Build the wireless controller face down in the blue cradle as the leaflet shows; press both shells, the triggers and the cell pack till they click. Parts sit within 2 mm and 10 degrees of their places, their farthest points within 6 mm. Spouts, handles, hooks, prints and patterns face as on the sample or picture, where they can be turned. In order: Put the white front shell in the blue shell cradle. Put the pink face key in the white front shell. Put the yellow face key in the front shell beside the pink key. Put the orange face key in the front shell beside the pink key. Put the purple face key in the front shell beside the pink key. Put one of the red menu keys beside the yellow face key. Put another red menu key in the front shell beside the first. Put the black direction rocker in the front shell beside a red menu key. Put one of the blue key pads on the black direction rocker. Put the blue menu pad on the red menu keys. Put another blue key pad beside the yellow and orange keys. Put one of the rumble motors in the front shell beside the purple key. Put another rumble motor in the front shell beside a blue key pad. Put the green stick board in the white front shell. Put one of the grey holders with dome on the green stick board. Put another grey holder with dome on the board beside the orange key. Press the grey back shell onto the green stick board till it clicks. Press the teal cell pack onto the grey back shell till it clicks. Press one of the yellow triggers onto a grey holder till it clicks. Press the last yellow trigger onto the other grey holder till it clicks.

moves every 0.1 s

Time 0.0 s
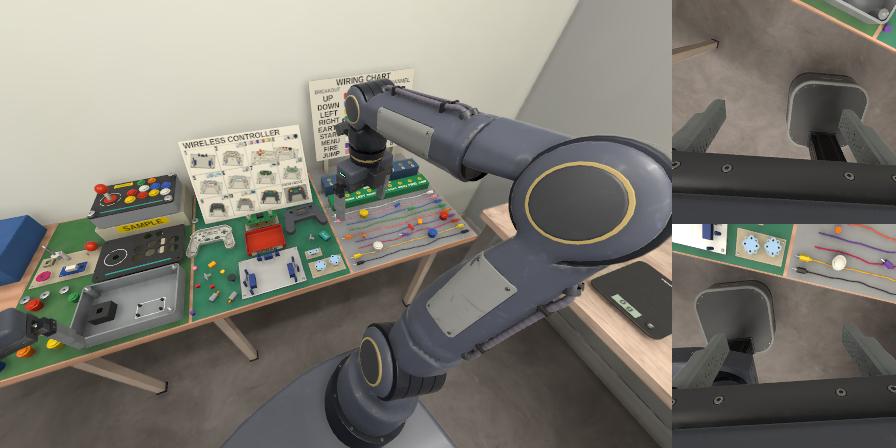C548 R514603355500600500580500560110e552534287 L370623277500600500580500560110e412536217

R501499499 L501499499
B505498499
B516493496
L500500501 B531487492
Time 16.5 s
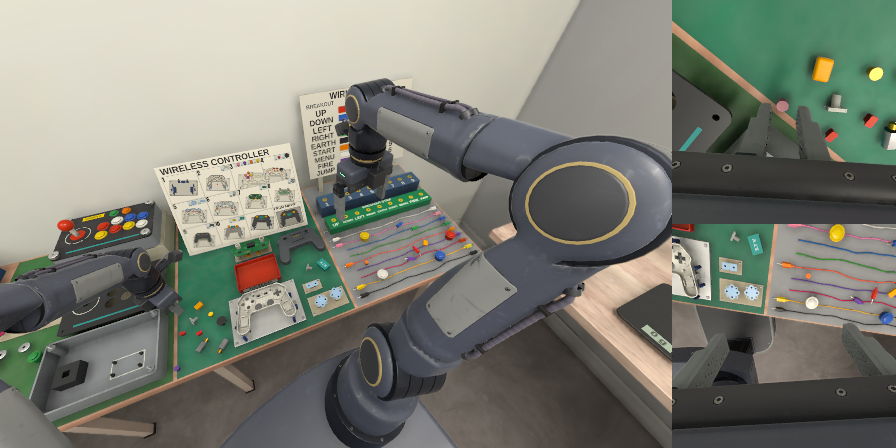C548 R514603355500600500580500560110e552534287 L386674323500600499586500450024e397564265

L500503500501500500500
L499507500
L499509499
L499508499
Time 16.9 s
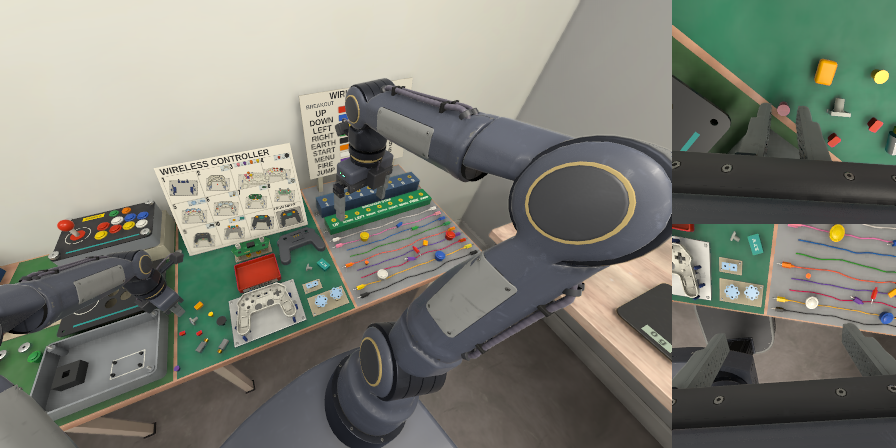C548 R514603355500600500580500560110e552534287 L386676323500600500586500450024e396565265

L500505500
L500503500
hold
hold
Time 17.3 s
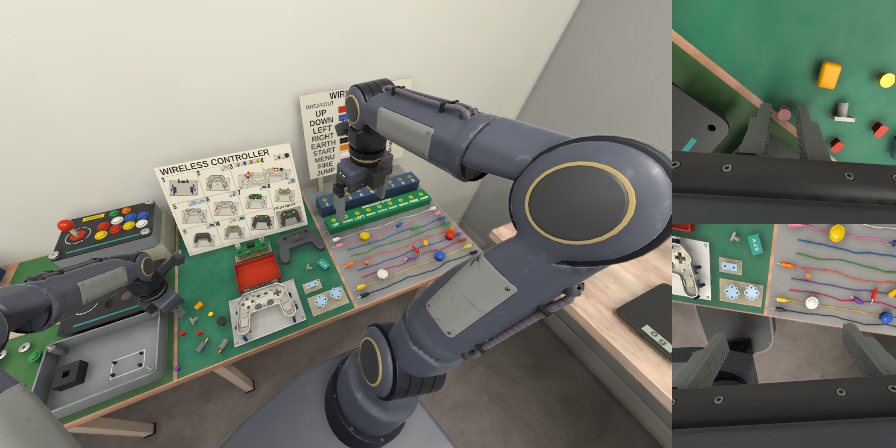C548 R514603355500600500580500560110e552534287 L386678323500600500586500450024e396566266

L500500499500499499485
hold
L500500499500500500500
L501499499
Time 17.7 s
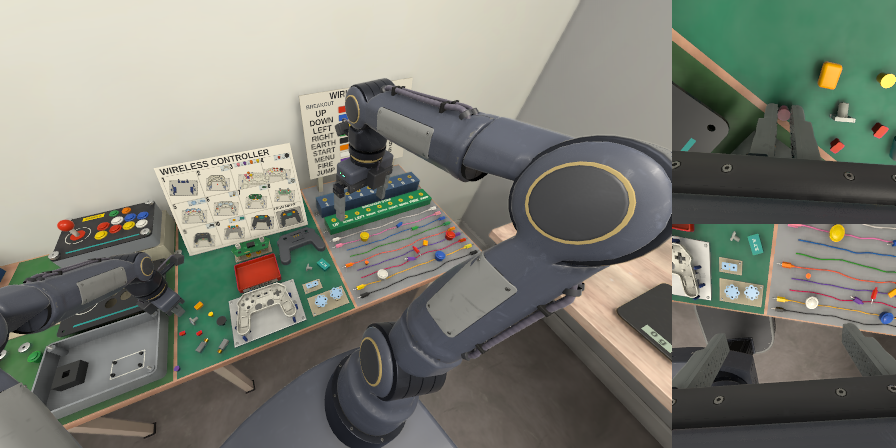C548 R514603355500600500580500560110e552534287 L386678323500600500587500450012e396567266

L501498499
L500495499
L501490499
L506482499
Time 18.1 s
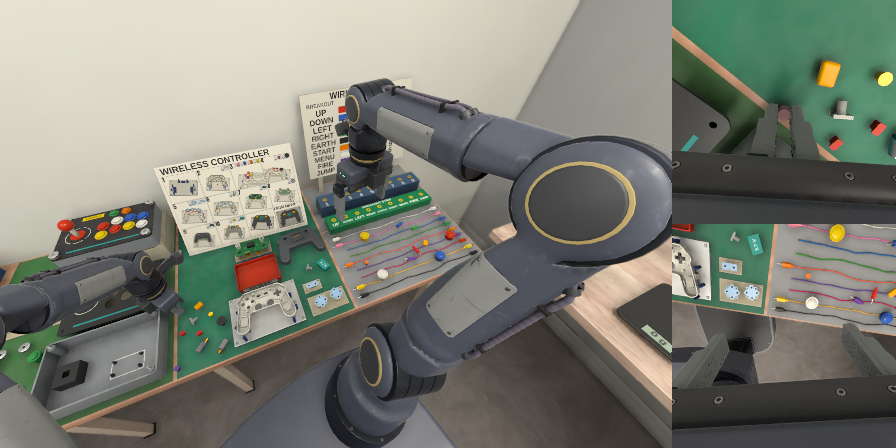C548 R514603355500600500580500560110e552534287 L386677323500600500587500450011e396566265

L512476500
L523476500
L534480501500499500500
L546486501
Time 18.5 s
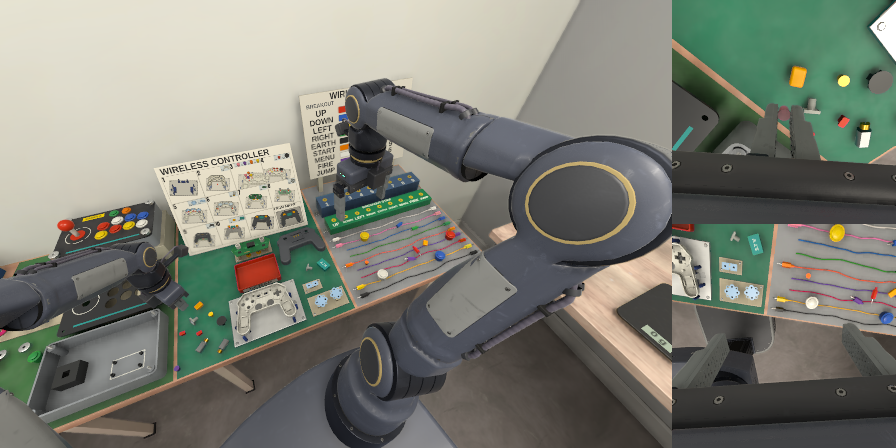C548 R514603355500600500580500560110e552534287 L395668324500600500587500450011e401559263

L551489502500498500500
L554493502
L555494502
L551498502500499500500
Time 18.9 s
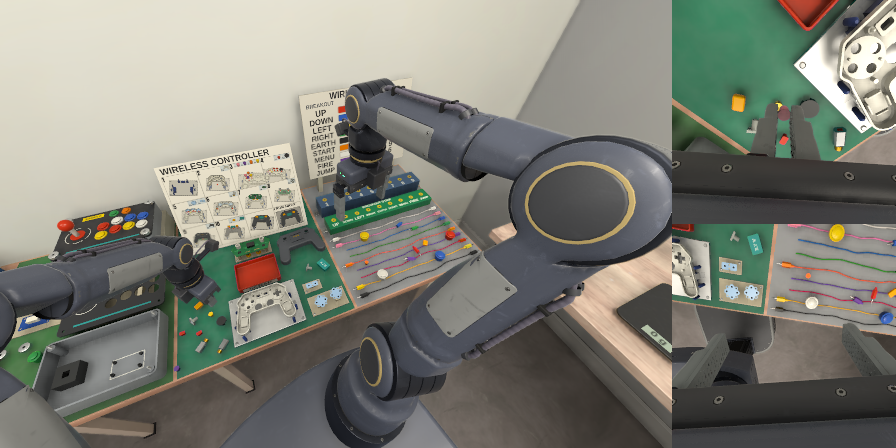C548 R514603355500600500580500560110e552534287 L416664325500600500588500452011e411554266

L547500502
L535505500500499499500
L526509500
L514510499
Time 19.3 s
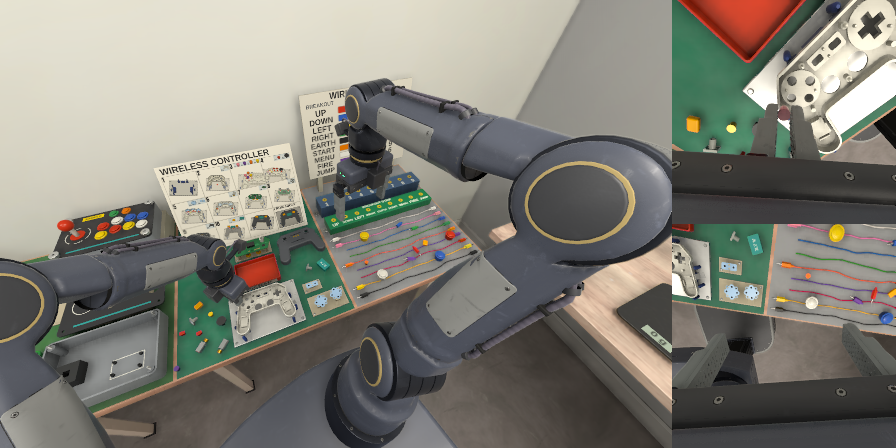C548 R514603355500600500580500560110e552534287 L432666326500600500588500453011e419554270

L506508499500500500500
L501505499
hold
hold
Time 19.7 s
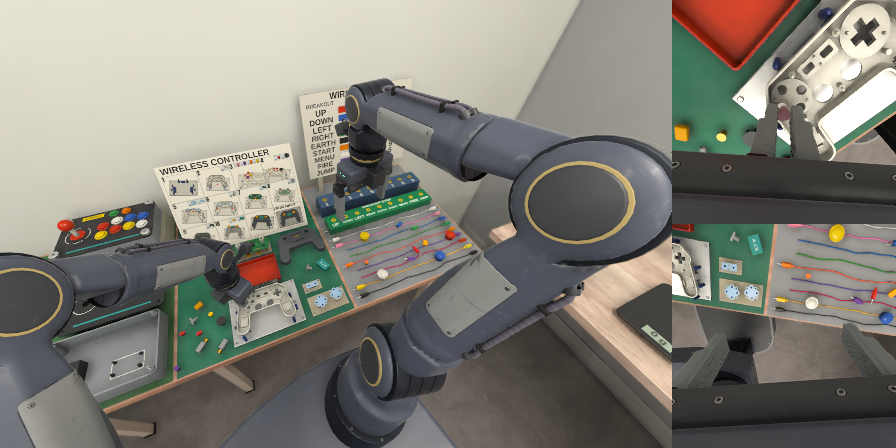C548 R514603355500600500580500560110e552534287 L434669326500600500588500453011e420555272

hold
L499500499
L498501499
L498502499
L499502499
L500502499
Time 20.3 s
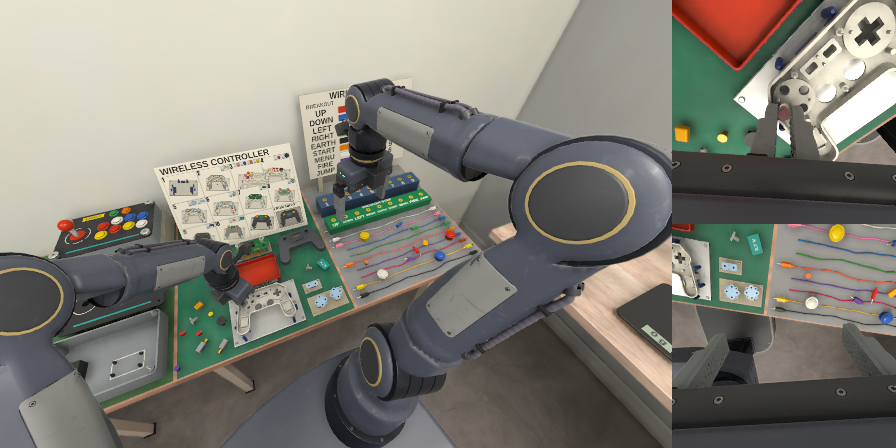C548 R514603355500600500580500560110e552534287 L433670326500600500588500453011e420555272

hold
hold
hold
L500499499500499500505
hold
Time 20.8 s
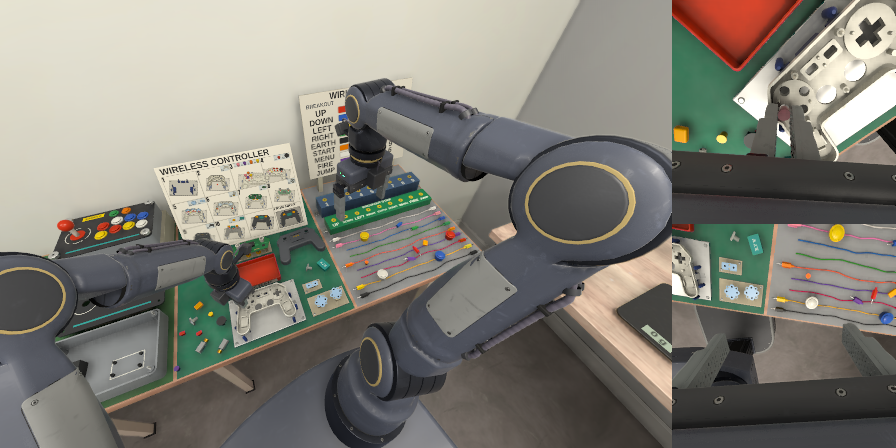C548 R514603355500600500580500560110e552534287 L433670326500600500589500454011e420555273

hold
hold
hold
hold
L497496498
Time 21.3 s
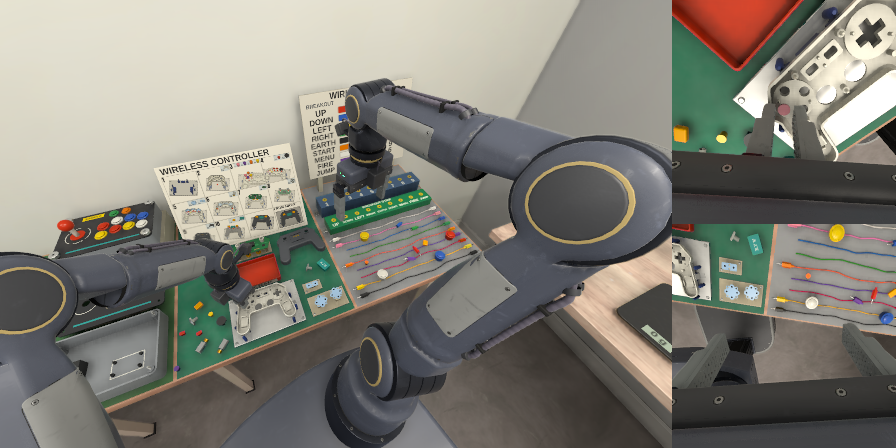C548 R514603355500600500580500560110e552534287 L433670326500600500589500454016e420555273

L493491497501499500500
L483489495501498500507
L471491493500496500500
L462500492500494500500
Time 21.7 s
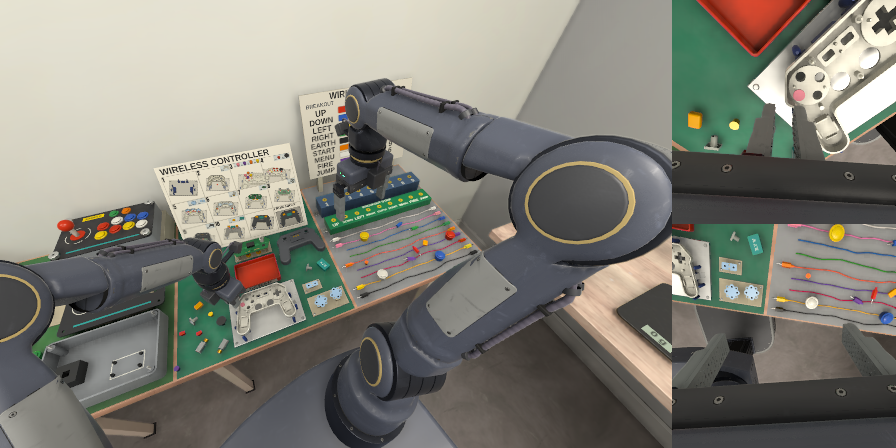C548 R514603355500600500580500560110e552534287 L427667325500600500590500456020e416554269

L456512491500492500500
L462519491500494500500
L473517493500496500500
L486510496
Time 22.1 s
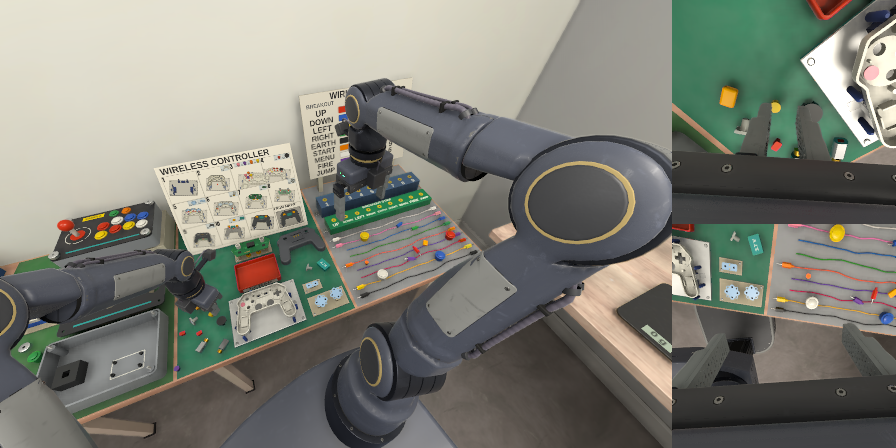C548 R514603355500600500580500560110e552534287 L412673322500600500593500464023e409557268

L495504498500499501500
hold
hold
hold
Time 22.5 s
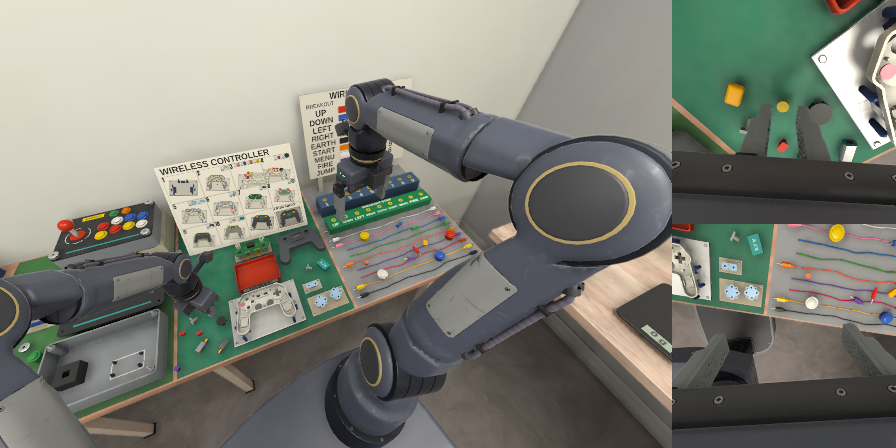C548 R514603355500600500580500560110e552534287 L410674321499600500594501465023e409557268

L499503499500500499500
L499507500
L499509500
L500507500
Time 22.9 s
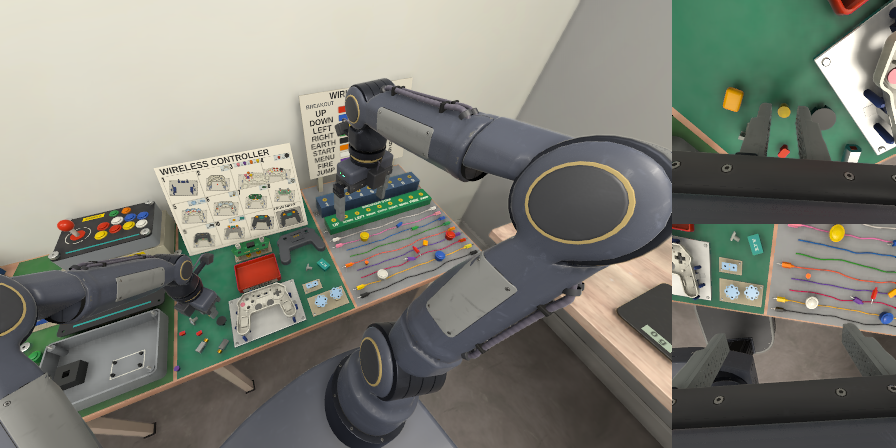C548 R514603355500600500580500560110e552534287 L410677322500600500594500465023e408559269

L500505499
L500503498
L500501498500499500500
L500500499
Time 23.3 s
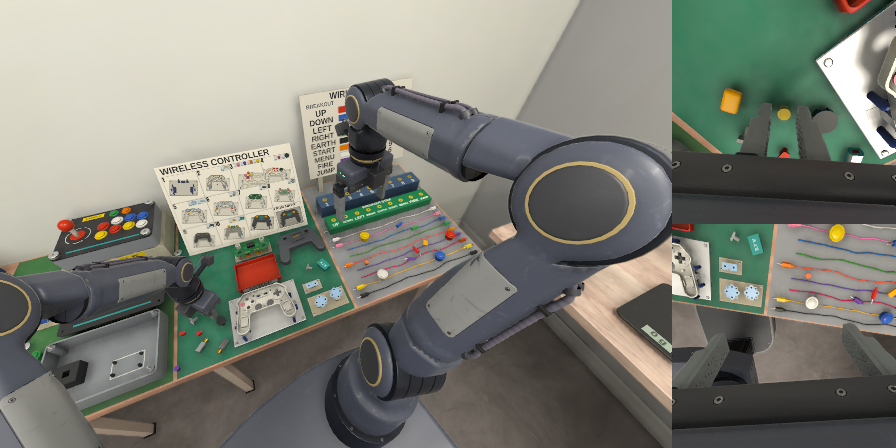C548 R514603355500600500580500560110e552534287 L410678321500600500594500466023e408560270

hold
L500499499500500500486
L500499499
hold
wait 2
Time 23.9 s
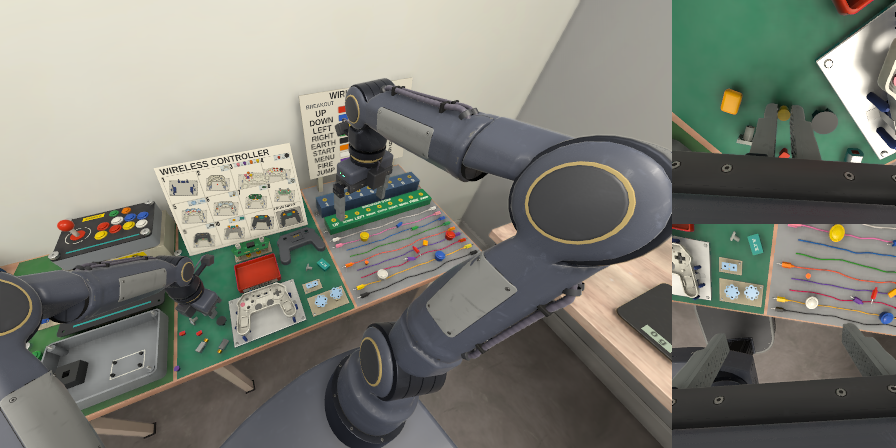C548 R514603355500600500580500560110e552534287 L410678322500600500594500466012e408560270

hold
R501501499500500500460 L500499499
R502513500500500500460 L500494499500500500497
R504527502500499500460 L501488499
R506537505500499500460 L508481501501498500500
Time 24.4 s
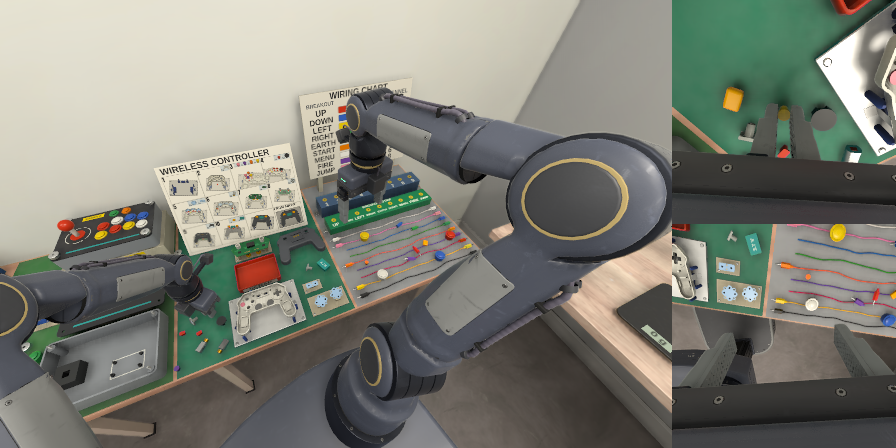C548 R515608355500600499580500560087e552534288 L410676322500600500594500466011e408559269

R508543506500499500460 L516475503501494500500
R508544506501499500460 L529473506500489500500
R508546505501499500460 L541475508499485500500
R507544505501499500466 L548485510500483500500
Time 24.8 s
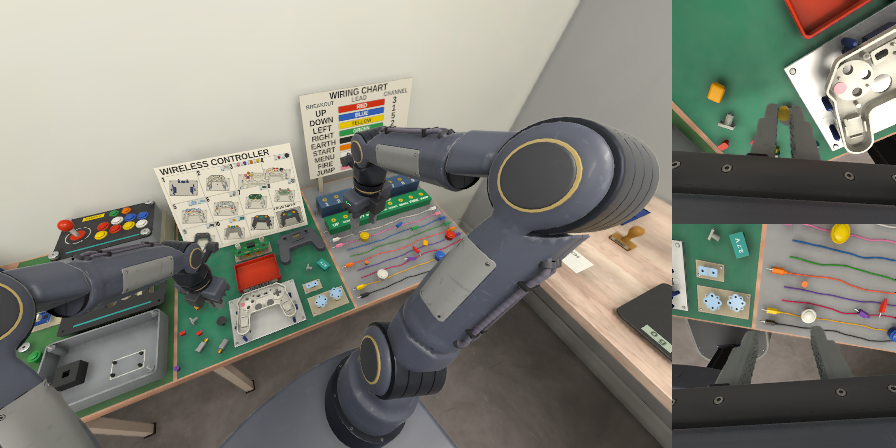C548 R518626358500600500579500561043e550534295 L421666324500600500598500480011e416553268

R507545506 L549493511500482500500
R507544506500499500500 L540502508500484500500
R507546506 L531508506500488500500
R507544505 L516511502500494500500
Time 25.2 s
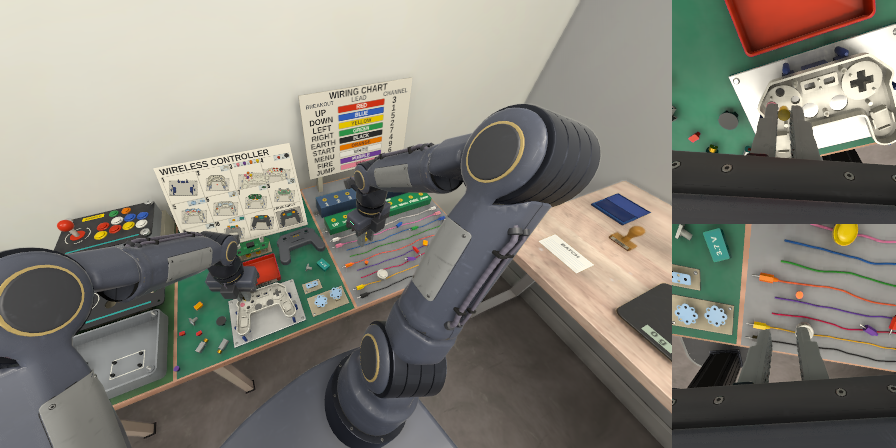C548 R521646361500600499578500562023e548537307 L437666328500600500600500502011e428553273

R507544505501499500500 L507510501
R507545505 L502506499500499500500
R507544505501499500500
R506540505
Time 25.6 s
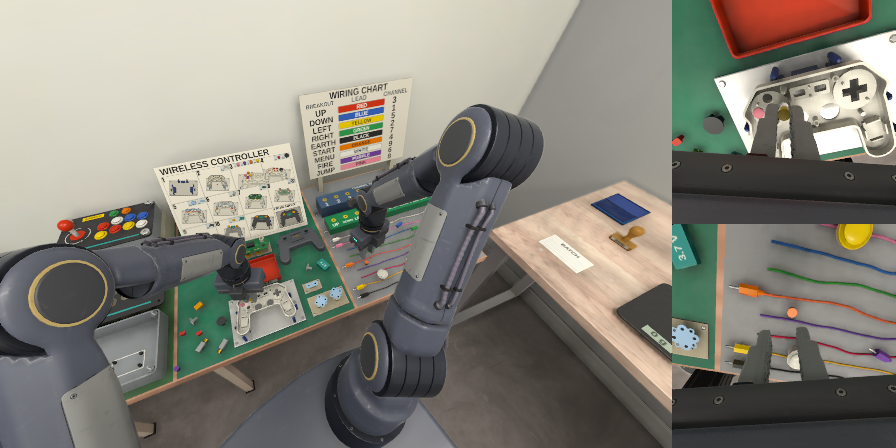C548 R524665364500600499578500563023e546544321 L440669328500600500600500504011e429554275

R505532504
R503519502500499500500
R501506500
hold
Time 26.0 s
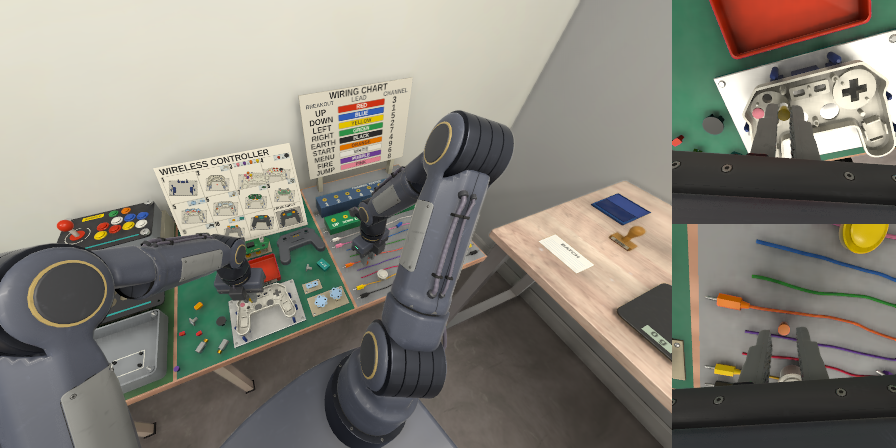C548 R525674365500600499577500564023e546549328 L440669328500600500600500504011e429554274

hold
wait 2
R500498498
R500497498
hold
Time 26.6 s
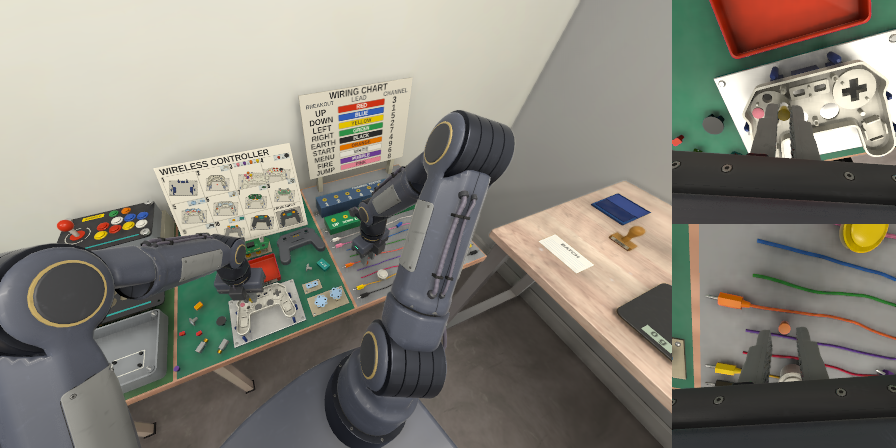C548 R525674365500600500577500564023e546549328 L440669328500600500600500504011e429554274

hold
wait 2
L499501500501500499500
L499502500
L499504499
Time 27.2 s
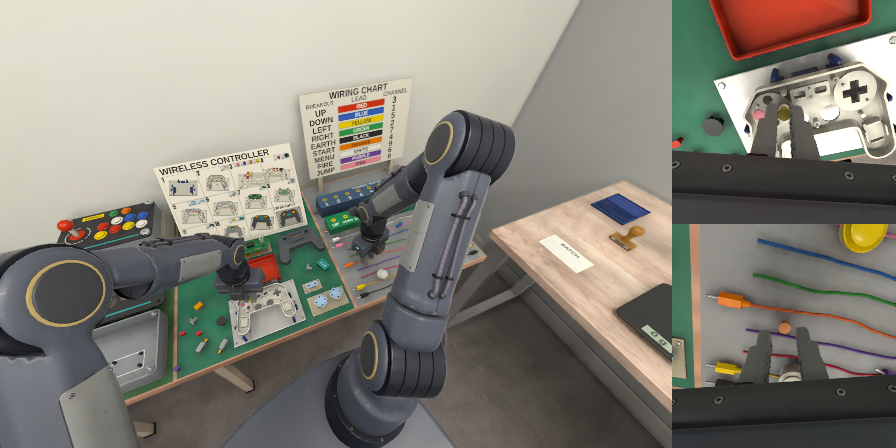C548 R525674365500600500577500564023e546549328 L439669329500600500600500504011e429554275

L500504499
L500505499
L500503499
hold
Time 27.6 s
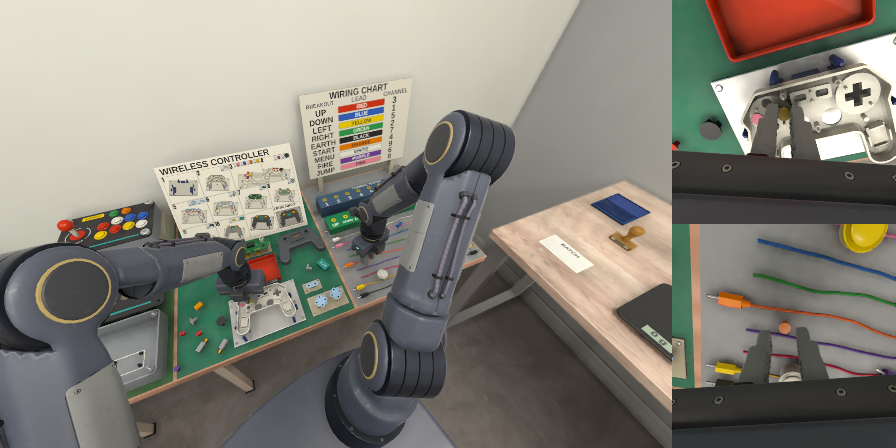C548 R525674365500600500577500564023e546549328 L439671329500600500600500504011e429555276

hold
L500499499501500500505
hold
hold
hold
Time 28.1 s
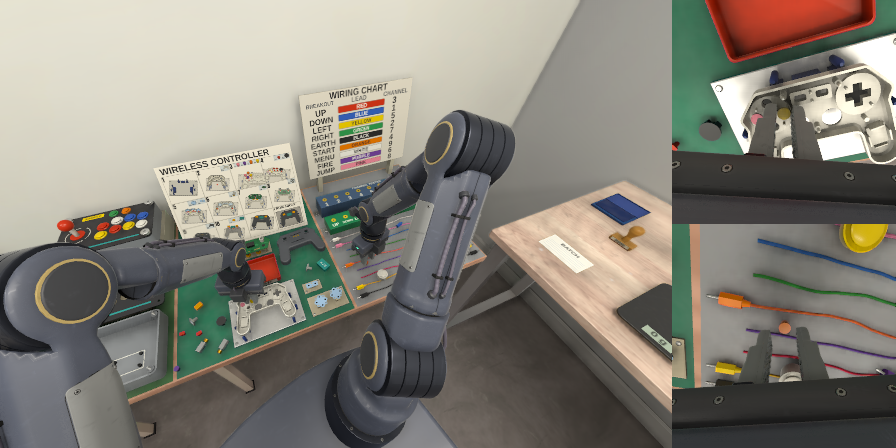C548 R525674365500600500577500564023e546549328 L439671329500600501600500504016e429555276

R500500499
R499503500501500500500 L499495498
R499507500 L498490497500501500500
R499509500 L494485492500504500500
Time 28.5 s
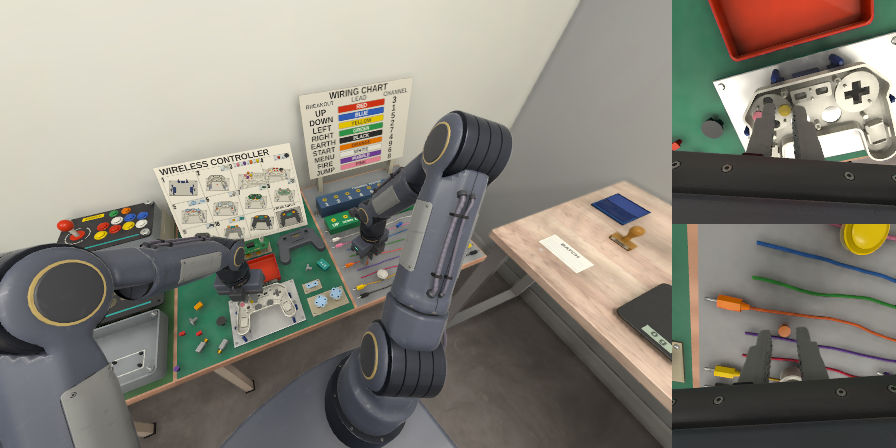C548 R525675365500600500577500564023e545549329 L439670328500600501600500504016e429554274

R500508499 L488484486500507500507
R500505499 L478485478500511500500
R500503499500500500486 L471488471500515500500
L467489465500518500500
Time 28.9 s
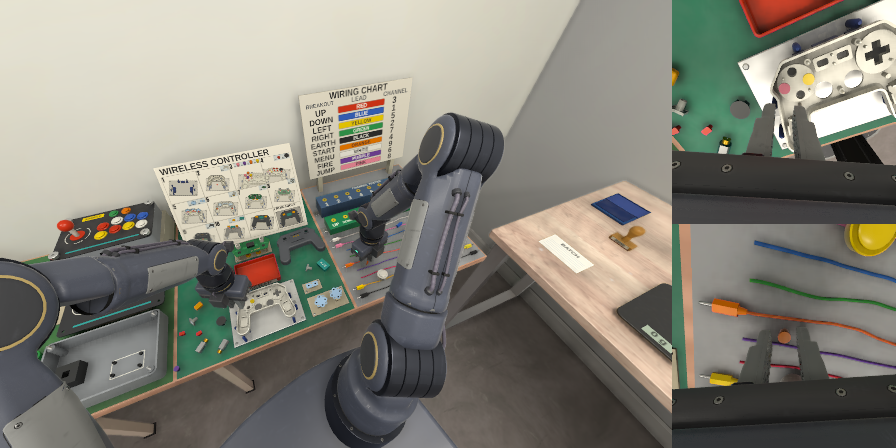C548 R525678365500600500577500564023e545551331 L431664321501600501599500489017e422549266

L464490462499520500500
L464492461499520501500
L463494461500520501500
L463496461500520500500
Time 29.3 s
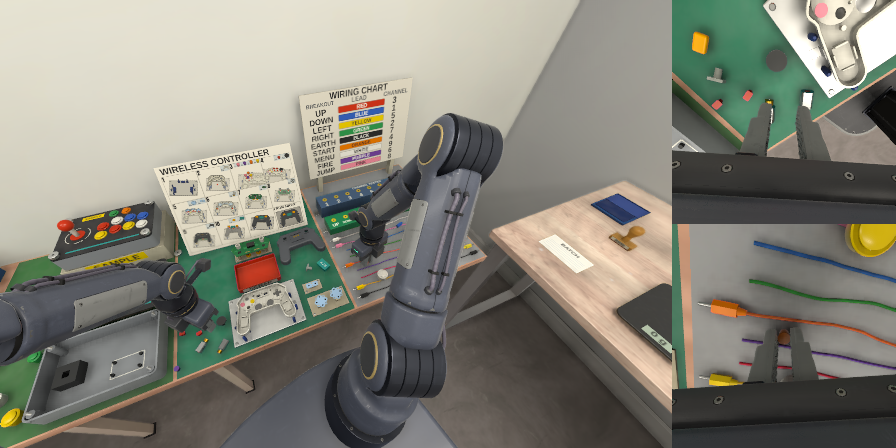C548 R525678365500600500577500564012e545551332 L417660305500600501592500461023e412544251

L463497461500520500500
R500499499501500500497 L463499461499521500500
L464500462500520500500
R500499499500500500500 L467501465500518500500
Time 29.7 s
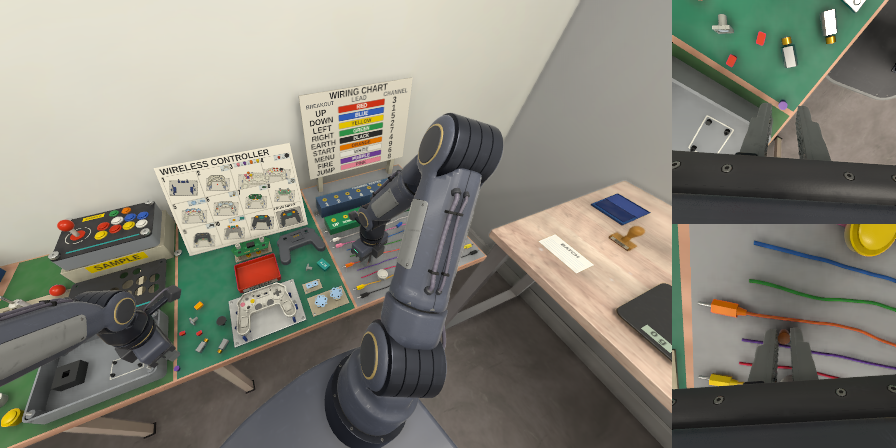C548 R525678366500600501577500564011e545551332 L402660290501600500577500437023e405543237

R500498499 L471502469500516501500
R500495499 L480502479499512501500
R499490499 L487501486499508501500
R495482497500499500500 L494500494500503500500
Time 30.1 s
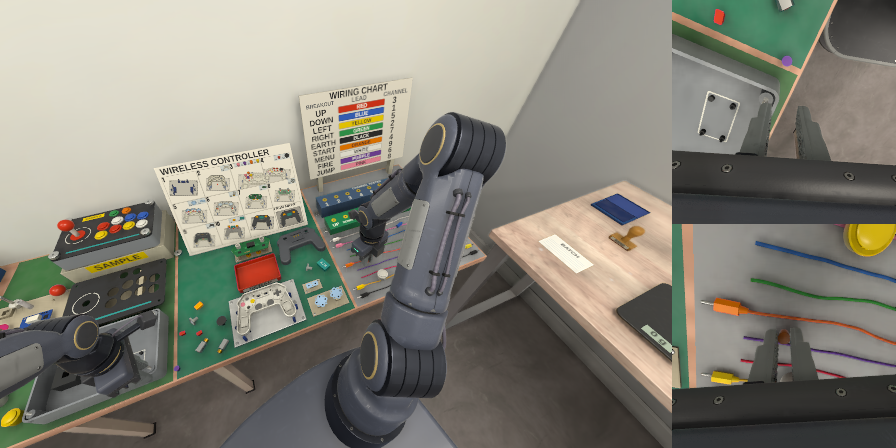C548 R525676365500600500577500564011e545550330 L392661280500600500565500424023e402543230

R488475494500497500500 L498500497
R476476489500494500500
R465482486500492500500
R457487483500490500500
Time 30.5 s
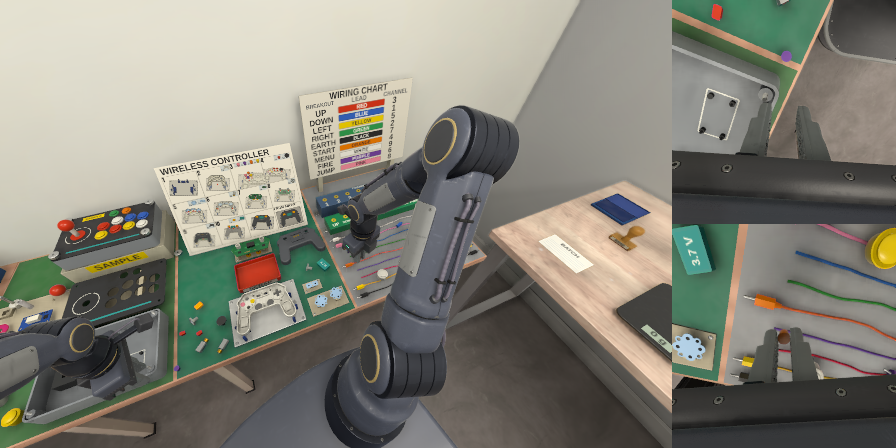C548 R516668362500600500572500569011e543545325 L392661280500600500564500423023e402543230

R452490480500489500500e487498501
R448492478500488500500
R447493478500487500500
R447494479500487501500
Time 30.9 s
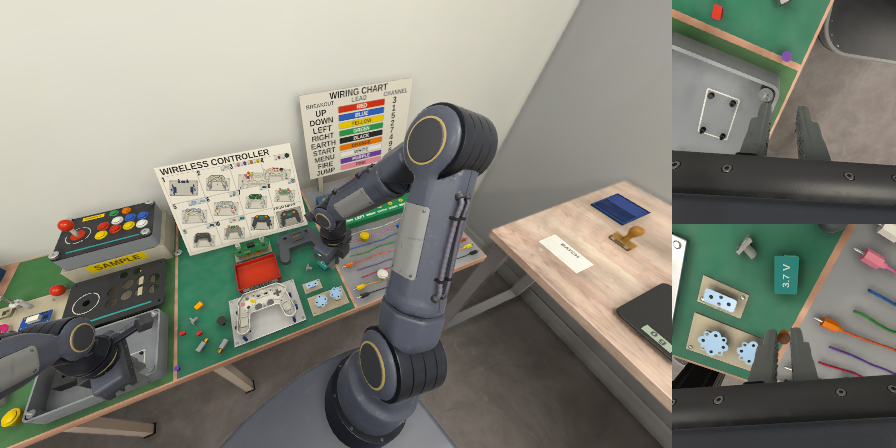C548 R495664354500600500559499581011e536545326 L392661280500600500564500423023e402543230

R448495480500488501500
R448496479500488500500
R447497478500487500500
R447498478500487500500
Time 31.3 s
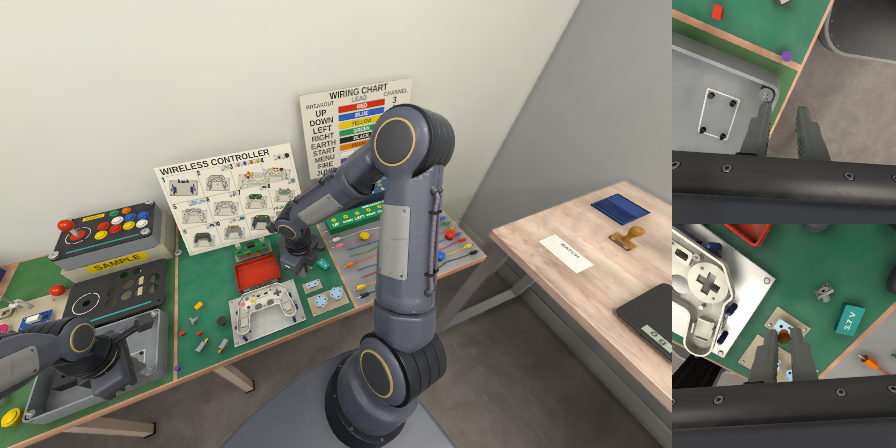C548 R474663345500600501544499590011e525546329 L392661280500600500564500423023e402543230

R448499479500488501500
R448500479500488501500
R449501480500488500500
R451502481500488500500
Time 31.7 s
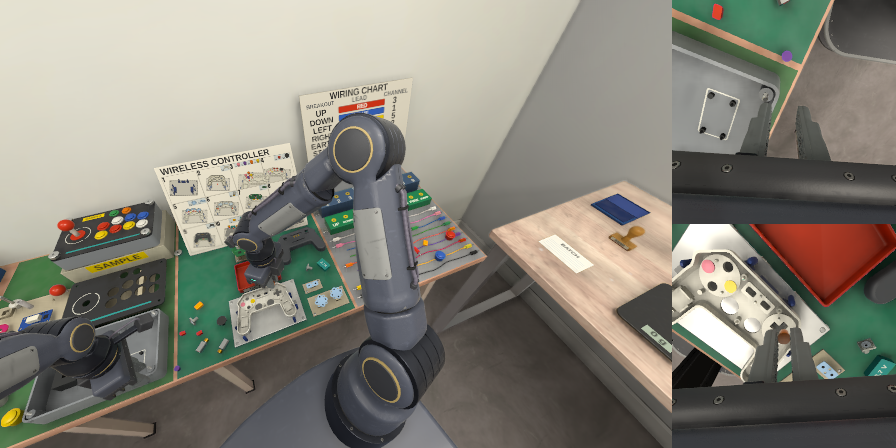C548 R452663337500600501528499596011e509551331 L392661280500600500564500423023e402543230

R455504482500489501500
R465508485500492501500
R475511489500494501500e477516505
R486512494
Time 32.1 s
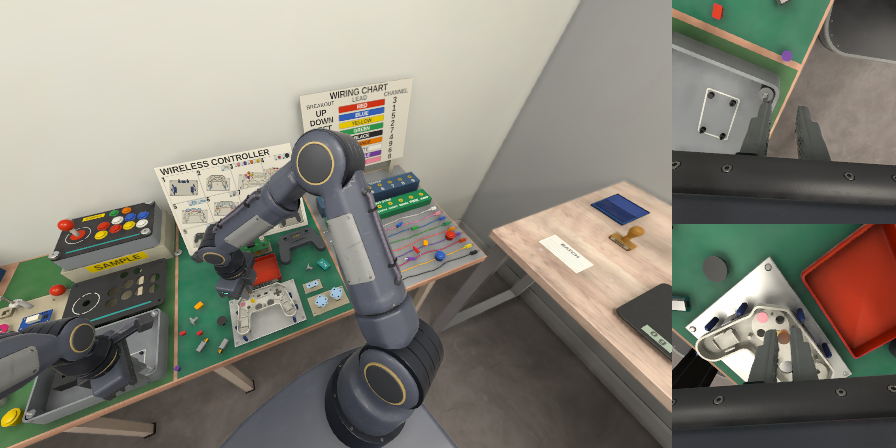C548 R437666331500600500515500599011e497557332 L392661280500600500564500423023e402543230

R495509498
R500505499
R501501499500499500500
hold
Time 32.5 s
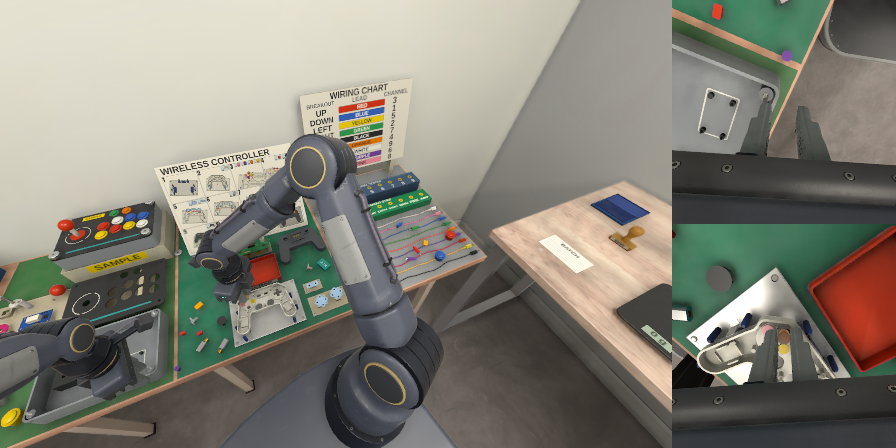C548 R435669330500600500514500599011e495559333 L392661280501600500564500423023e402543230

R501499500500500500500
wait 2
R502500500
R502500501 L502499500
hold
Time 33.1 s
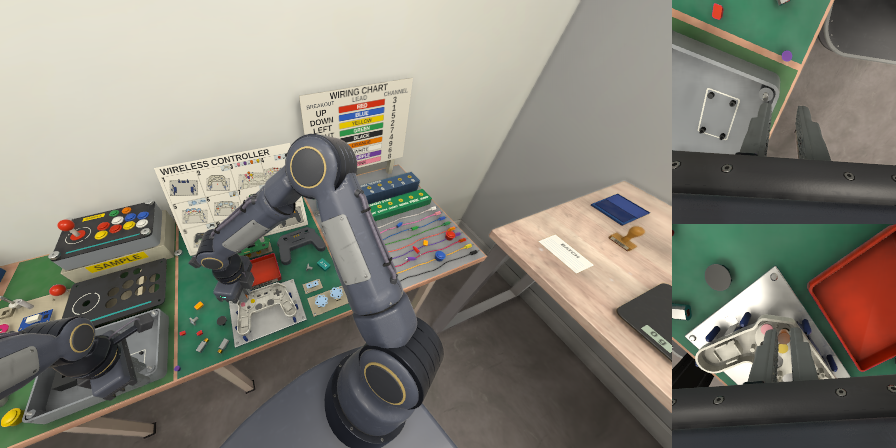C548 R435669330500600500514500599011e495559333 L392661280501600500564500424023e402543230

hold
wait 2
R502500499
R502502499
R502503499
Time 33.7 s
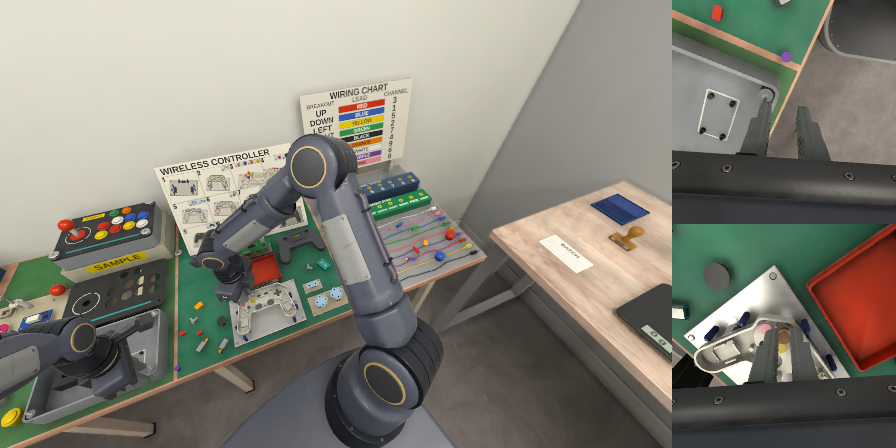C548 R436669330500600500514500599011e495559333 L392661280501600500564500423023e402543230

R501503499
hold
R501500500
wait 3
R501500500
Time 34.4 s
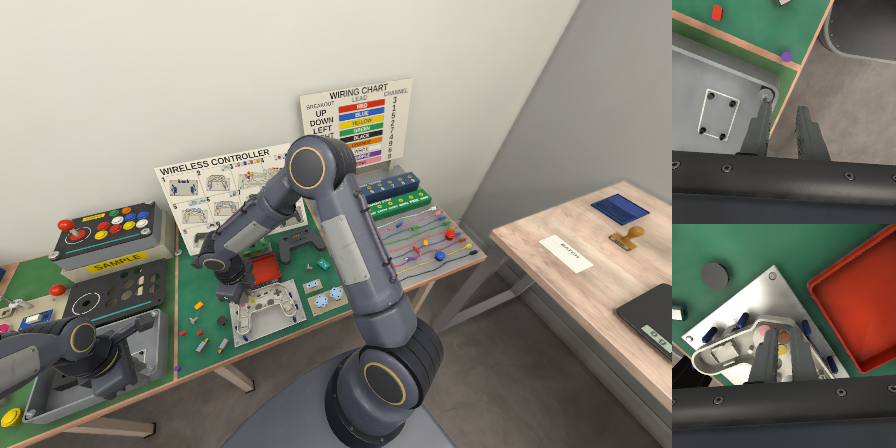C548 R436670330500600500514500599011e494559333 L392661280501600500564500423023e402543230

R501500500499500501500
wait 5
R501499499
hold
hold
hold
R500500499500500500505
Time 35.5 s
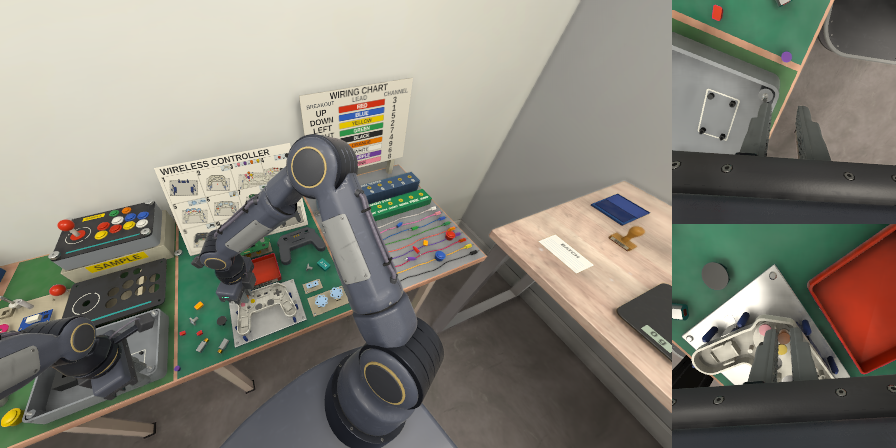C548 R436670330499600499514501599011e495559334 L392661280501600500564500423023e402543230

hold
hold
R501499500
R502497500 L502499501
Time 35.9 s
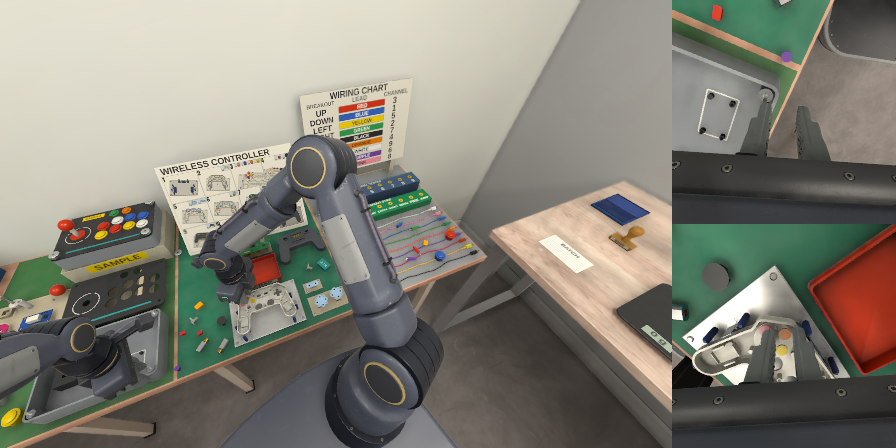C548 R436670330499600499514501599016e495559334 L392661280501600500564500423023e402543230

R503492500 L505497503
R508488500500498500535 L510499507
R516485502501496500500 L515505511
R529487504500494500500 L518514513
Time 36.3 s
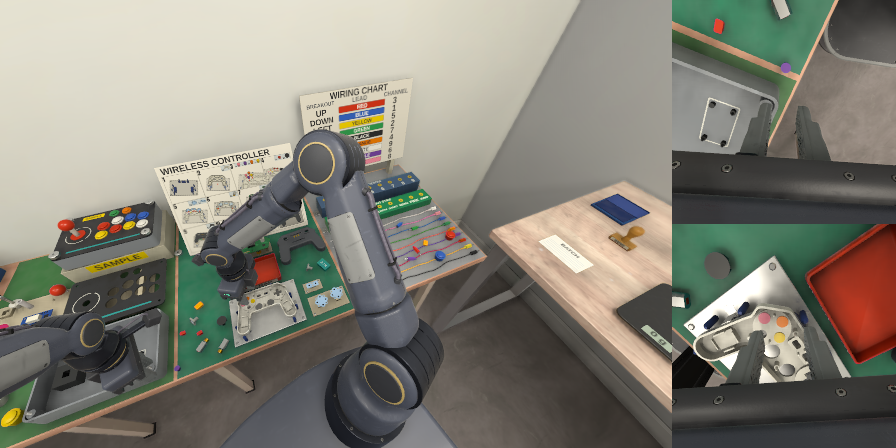C548 R439666331499600500511500599045e499556333 L396662283500600500564500423023e403543232

R541489506500492500500 L516524512
R551491507500490500500 L512526508
R555492507500488500500 L507520504
R558493508500487499500 L503513501
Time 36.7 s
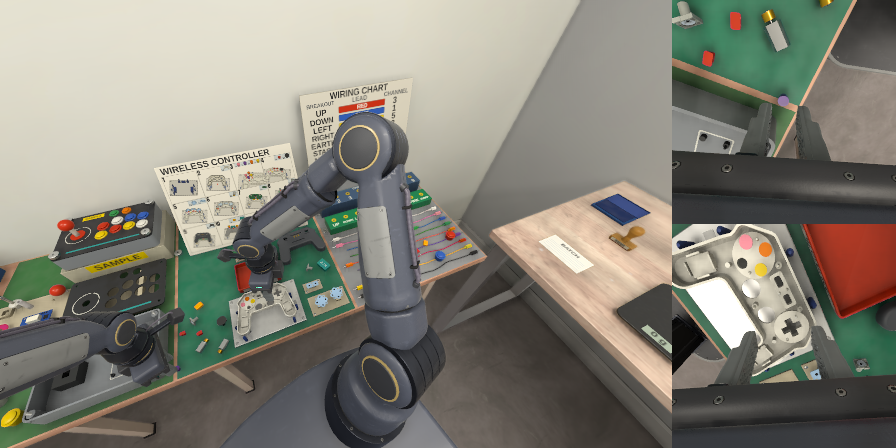C548 R458662334499600500497500600051e516550332 L400671287501600500564499423023e401547242

R557495508500488499500 L501508500
R556496508500488500500 L500505500
R558497508500488500500
R558498508501488499500
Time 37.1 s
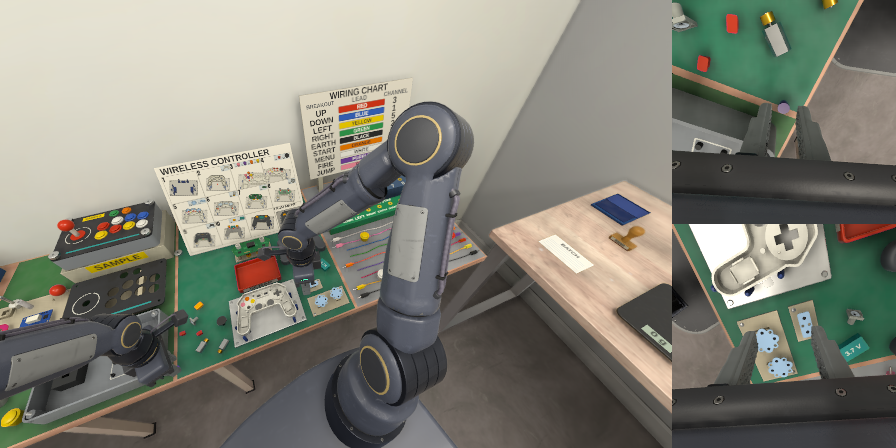C548 R481661337499600499480500598051e534544326 L400674287501600500564500423023e400549245

R557500508501488499500
R558502508500487499500
R558503508500487500500
R555503508500488500500
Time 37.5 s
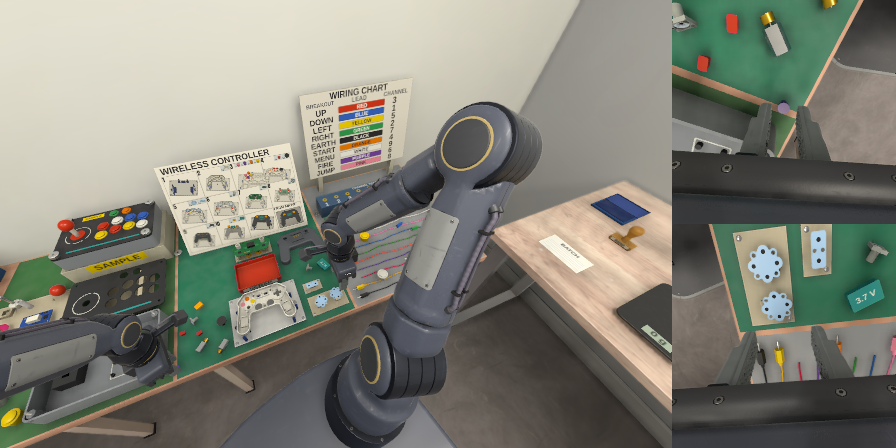C548 R505662341499600500463500593051e547541316 L400674287501600500564500423023e400549245

R548503506500490499500
R538503505500491499500
R526503503500494499500
R514501502501497500500
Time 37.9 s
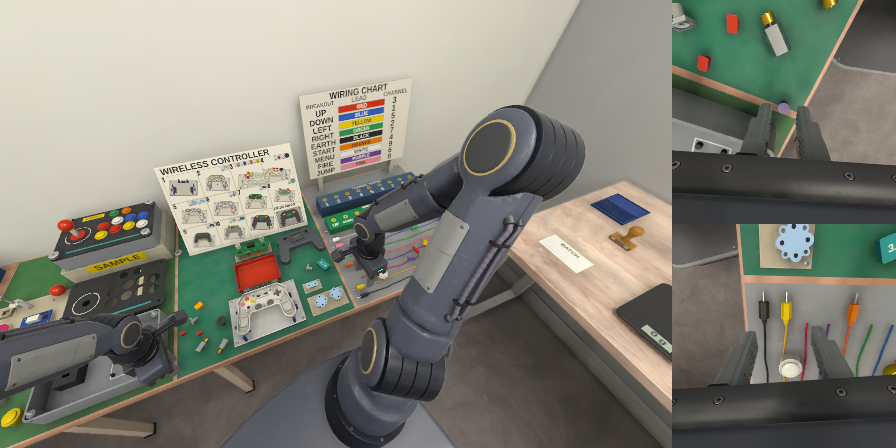C548 R521663344500600499452500588051e551540311 L400674287500600500564500423023e400549245

R505500500
hold
hold
hold
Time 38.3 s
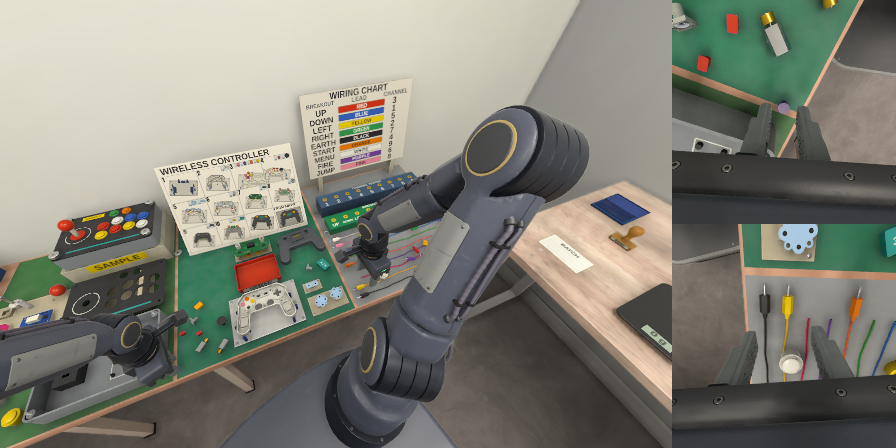C548 R522663344499600500451500587051e551540310 L400674287500600500564500423023e400549245

hold
hold
L500499498
hold
hold
L500500499
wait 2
L500504499
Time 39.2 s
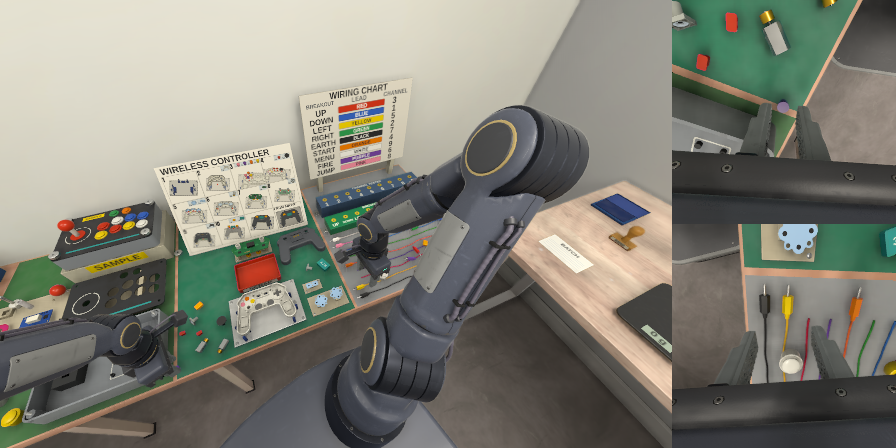C548 R522663344499600500451500587051e551540310 L400674287500600500564500423023e400549245

L499508499500501501500
L499509499
L500508500
L500506499
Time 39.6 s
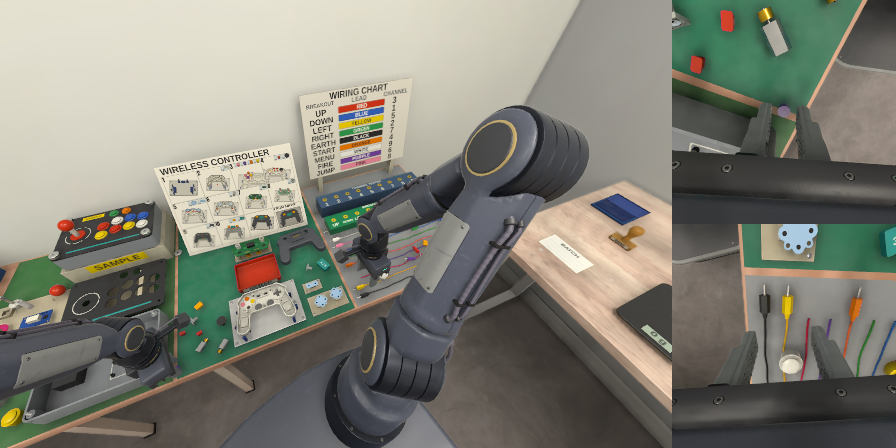C548 R522663344499600500451500587051e551540310 L400677287500600500564500423023e399551248

L500504499
hold
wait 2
L501499499500500500486
hold
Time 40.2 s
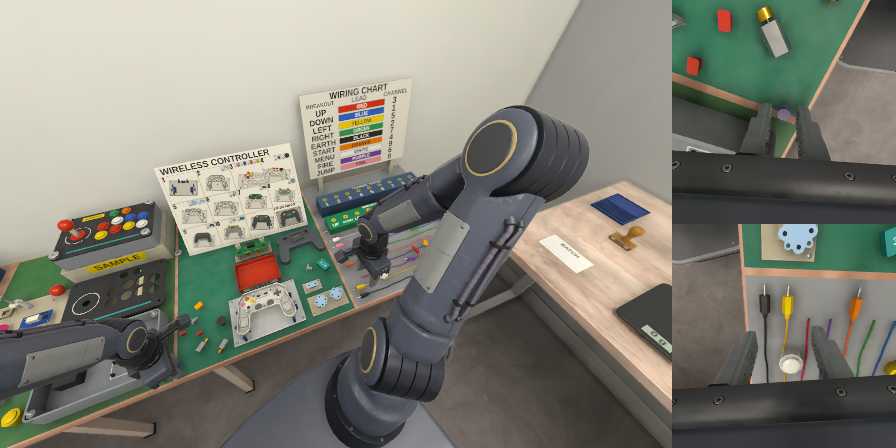C548 R522663344499600500451500587051e551540310 L400678287500600500564500423023e399551249

hold
L500500499
hold
hold
L500497500
